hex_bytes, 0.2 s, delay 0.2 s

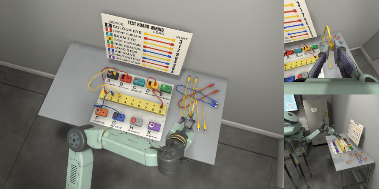R 182 831 203, 43 57 70, 85 0 -52, 13. Base. Camera 2020, -1 94 34, 100 1 0

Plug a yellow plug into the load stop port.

8EB80776F7FB8527FAEF8800800800
